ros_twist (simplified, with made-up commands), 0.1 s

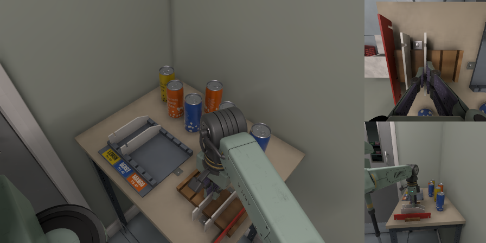R 551 8 51, 0 0 -100, -9 100 0, 3. Base. Camera 290 -186 645, 44 53 -72, 76 -65 -1

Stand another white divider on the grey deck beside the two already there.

twist: {linear: {x: 0.000, y: 0.000, z: 0.059}, angular: {x: 0.00, y: 0.00, z: 0.00}}
gripper: {position: 0.000}
cmd_vel: {linear: {x: 0.000, y: 0.000}, angular: {z: 0.00}}
